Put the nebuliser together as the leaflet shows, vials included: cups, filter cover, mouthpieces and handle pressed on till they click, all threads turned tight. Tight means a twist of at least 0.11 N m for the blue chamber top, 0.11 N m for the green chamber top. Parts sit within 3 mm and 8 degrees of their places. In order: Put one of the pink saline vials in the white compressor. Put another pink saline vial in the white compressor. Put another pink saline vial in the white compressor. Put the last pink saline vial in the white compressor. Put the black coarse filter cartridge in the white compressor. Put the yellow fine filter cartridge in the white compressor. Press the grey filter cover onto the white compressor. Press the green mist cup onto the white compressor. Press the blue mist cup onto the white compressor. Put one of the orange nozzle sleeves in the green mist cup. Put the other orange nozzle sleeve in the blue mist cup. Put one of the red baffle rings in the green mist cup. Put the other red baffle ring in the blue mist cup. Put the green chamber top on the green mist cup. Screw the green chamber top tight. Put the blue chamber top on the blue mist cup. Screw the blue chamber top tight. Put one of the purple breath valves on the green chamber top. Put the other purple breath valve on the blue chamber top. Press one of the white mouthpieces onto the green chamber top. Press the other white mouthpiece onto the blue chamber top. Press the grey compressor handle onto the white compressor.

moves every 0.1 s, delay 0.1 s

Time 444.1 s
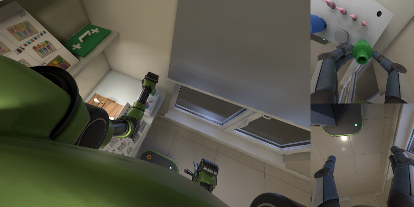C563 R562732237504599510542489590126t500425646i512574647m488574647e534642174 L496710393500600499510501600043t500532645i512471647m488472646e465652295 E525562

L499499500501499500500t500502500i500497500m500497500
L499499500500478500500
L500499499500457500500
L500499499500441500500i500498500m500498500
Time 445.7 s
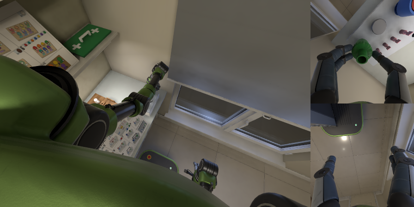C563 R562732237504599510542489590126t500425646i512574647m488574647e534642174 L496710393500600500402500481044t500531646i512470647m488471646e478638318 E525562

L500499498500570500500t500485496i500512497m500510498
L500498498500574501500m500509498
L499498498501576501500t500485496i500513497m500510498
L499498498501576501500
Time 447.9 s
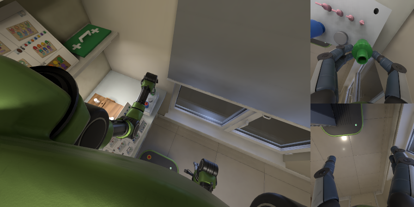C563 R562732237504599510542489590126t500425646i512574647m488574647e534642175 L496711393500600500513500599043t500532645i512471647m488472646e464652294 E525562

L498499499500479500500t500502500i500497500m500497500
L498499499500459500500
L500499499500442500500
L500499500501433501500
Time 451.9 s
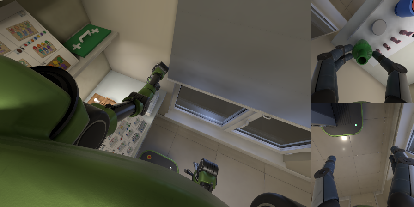C563 R562732237504599510542489590126t500425646i512574647m488574647e534642174 L495711393500600501405500468044t500532645i512470647m488471646e478637321 E525562

L500499498500553500500t500492498i500506499m500505499
L500499498500567500500t500486496i500510497m500509498
L499499498500573500500i500510497m500510498
L500499499501575501500t500484496i500512497m500511497
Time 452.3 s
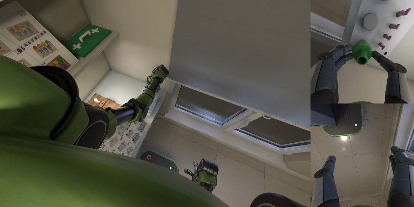C563 R563732237504599510542489590126t500425646i512574647m488574647e534642175 L496711393501600499405501530041t500530645i512472646m488472646e476644311 E525562

L500498498501575501500
L500498498502575500500
L499498498501574500500
L499498498502573499500m500510498
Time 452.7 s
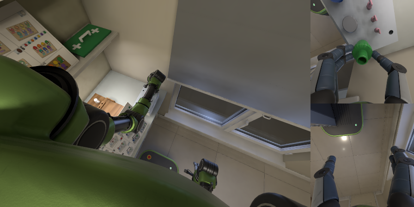C563 R563732237504599510542489590126t500425646i512574647m488574647e534642174 L496711393500600498458502591041t500530645i512472646m488473646e469650299 E525562

L499498499502562499500t500491498i500506499m500506499
L499498499503541499500t500499500i500501500m500501500
L499498499502521499500t500501500i500499500m500499500
Lt500502500i500497500m500497500
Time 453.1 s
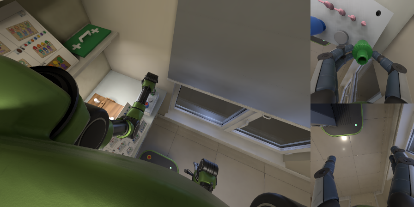C563 R563732237504599510542489590126t500425646i512574647m488574647e534642175 L495711393500600500511500599044t500532645i512472646m488472646e465652294 E525562

L500499499500493500500t500502500m500497500
L500500499500472500500
L501500499500451500500
L500499499500437500500
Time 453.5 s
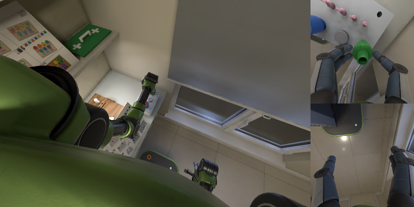C563 R563732237504599510542489590126t500425646i512574647m488574647e534642175 L496711393500600499489501599048t500534645i512469646m488469646e466652296 E525562

L500498500501430501500
L500498501501427501500
L500498501501426501500
L500498501501425501500
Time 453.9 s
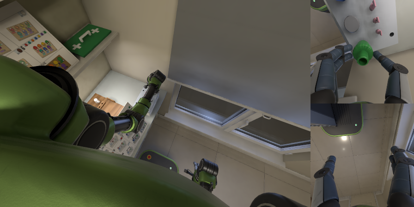C563 R563732237504599510542489590126t500425646i512574647m488574647e534642175 L496711393501600499422501562049t500535645i512469646m488469646e472648305 E525562

L500498500500425502500t500499500i500498500m500499500
L499498500500425502500m500498500
L498498499499432501500t500495500i500504500m500504500
L498498499499453501500
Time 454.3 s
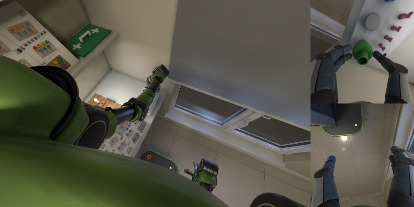C563 R562732237504599510542489590126t500425646i512574647m488574647e534642175 L496711393501600501401501485048t500533645i512468646m488468646e478639318 E525562

L498498499499481501500t500495500
L500498499499518500500t500498500i500501500m500501500
L500499498500546500500t500493498i500505499m500504499
L500499498500564500500t500487496i500510497m500509498
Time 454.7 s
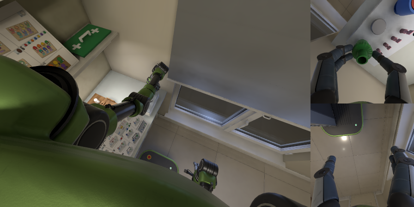C563 R562732237504599510542489590126t500425646i512574647m488574647e534642174 L496711393500600500401501486043t500531645i512471647m488471646e478639318 E525562

L500499498500572500500t500485496i500511497m500510498
L500498498500575501500t500484496i500512497m500511497
L499498498501575501500t500485496
L499498498502575500500
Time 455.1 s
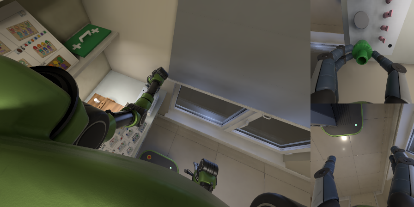C563 R563732237504599510542489590126t500425646i512574647m488574647e534642174 L496711393501600499421501561041t500530645i512472646m488473646e473647305 E525562

L499498498502575500500i500511498m500510498
L499498498502574500500
L499497499502567500500
L499497499503547499500
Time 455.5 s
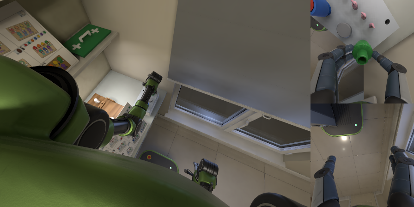C563 R562732237504599510542489590126t500425646i512574647m488574647e534642174 L496711393500600498490502599041t500531645i512473646m488473646e466652296 E525562

L499497500502526499500
L499497500502511499500t500486497i500509498m500508498
hold
Lt500487497
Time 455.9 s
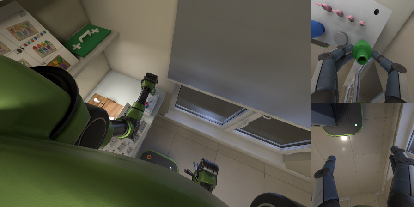C563 R562732237504599510542489590126t500425646i512574647m488574647e534642174 L496711393500600500513500599041t500530645i512472647m488473646e465652294 E525562

hold
Lt500488497i500508498m500508498
L499498499t500494499i500504499m500504499
Lt500501500i500499500m500499500
L499499499500500500500t500502500i500499500m500498500
Lt500503500i500497500m500497500
L499499499500487500500i500497500m500497500
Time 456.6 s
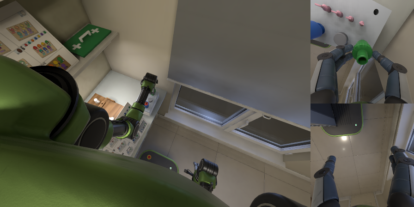C563 R562732237504599510542489590126t500425646i512574647m488574647e534642175 L495711394500600500513500599046t500533645i512471647m488470646e465652294 E525562

L500499499500467500500t500502500
L501499499500448500500
L501499500500435500500
L500499500501429501500t500499500i500498500m500499500
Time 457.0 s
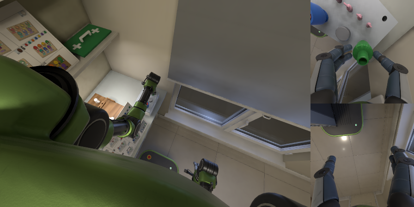C563 R563732237504599510542489590126t500425646i512574647m488574647e534642175 L496712393501600499468502595050t500535645i512468647m488468646e468651297 E525562

L500498501501426501500t500499500
L500498501501426501500m500499500
L499498501501425501500m500499500
L499498500500425502500
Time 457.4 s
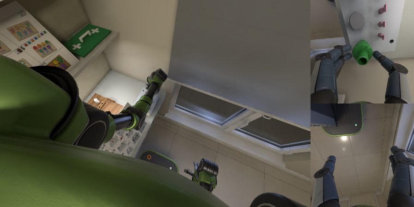C563 R563732237504599510542489590126t500425646i512574647m488574647e534642175 L496712393502600500409501541050t500534645i512467647m488468646e474645308 E525562

L499498499499425501500
L499497499499436501500t500495500i500505500m500504500
L498498498499457501500
L499498498499489501500i500505500m500504500
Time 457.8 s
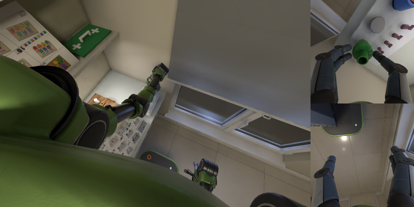C563 R562732237504599510542489590126t500425646i512574647m488574647e534642174 L496711393500600501405500470045t500532645i512470647m488470646e478637320 E525562

L499499498499524500500i500501500m500501500
L500499498499551500500t500493498i500505499m500504499
L500499498500566500500t500487496i500509497m500508498
L500499498500572500500t500486496i500511497m500510498
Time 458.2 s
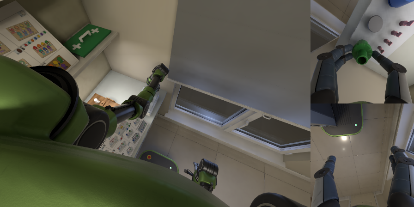C563 R562732237504599510542489590126t500425646i512574647m488574647e534642174 L496711393501600500400501509042t500530645i512471646m488471646e477641314 E525562

L500498499501574501500t500485496i500512497m500511498
L500498498501575501500i500511498
L500498498501575500500
L499498498502574500500
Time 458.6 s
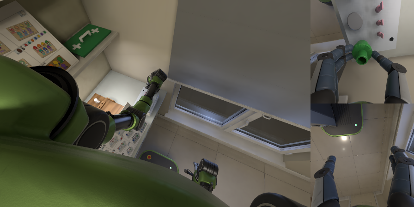C563 R563732237504599510542489590126t500425646i512574647m488574647e534642174 L496712393501600498438502579041t500530645i512472646m488472646e471649301 E525562

L499498498502572500500i500510498
L499498499502564499500t500490498i500506499m500506499
L499498499502544499500t500498500i500501500m500501500
L499498499502524499500t500501500i500499500m500499500
